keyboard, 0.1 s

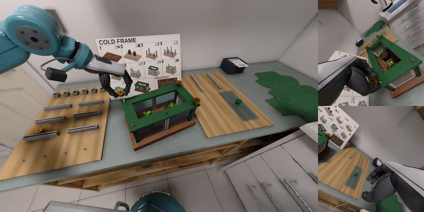R 440 141 199, 0 100 0, 0 0 100, 33, tips 15 23 125, 24 71 125, 6 71 125. L -137 254 286, 0 100 0, -85 0 -53, 18, tips 15 -30 124, 24 -61 125, 7 -64 125. Base. Head 6 49. Camera 1254, 0 75 66, 100 0 0

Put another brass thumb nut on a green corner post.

R> x1 L> x15
